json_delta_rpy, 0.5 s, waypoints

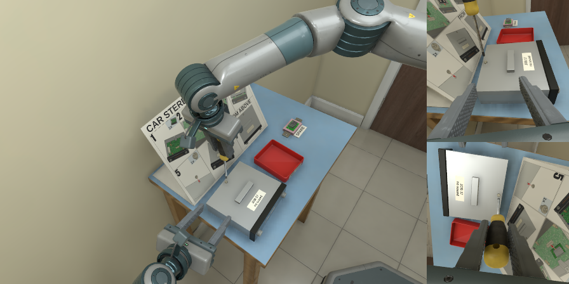R 684 44 223, 1 -25 -97, 100 -3 2, 32. L 639 169 102, 10 -88 -47, -99 -11 0, 70. Base. Camera 406 423 815, 40 -50 -77, -82 -56 -7

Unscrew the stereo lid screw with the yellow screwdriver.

{"right": {"position": {"x": 4.9, "y": -3.2, "z": 1.7}, "rotation": {"roll": -0.3, "pitch": -0.8, "yaw": -76.3}, "grip": 0.18}, "left": {"position": {"x": -0.1, "y": -0.1, "z": 0.2}, "rotation": {"roll": 0.1, "pitch": 0.0, "yaw": 0.0}}, "base": {"forward": -0.1, "left": 0.0, "turn_left": 0.0}}
